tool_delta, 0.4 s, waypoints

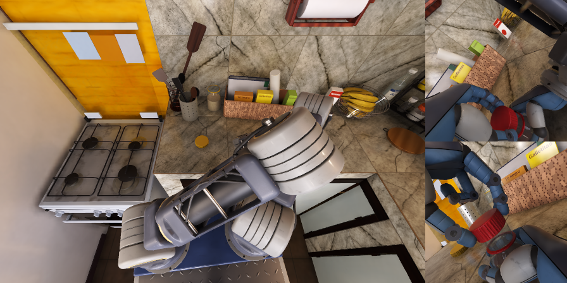R 157 704 432, -98 19 -2, -2 0 100, 10, tips 13 23 103, 18 50 104, 3 42 104, -11 47 101. L 190 641 428, 8 99 14, -51 16 -85, 33, tips 13 -15 104, 20 -60 105, 5 -61 105, -9 -35 47. Camera 742, 0 81 58, 100 0 0

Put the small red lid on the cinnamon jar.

R500500500500500500490t500512497i500497500m500499499r501496499 L501497505492500500486t501482496i499509498m500510497r500500500
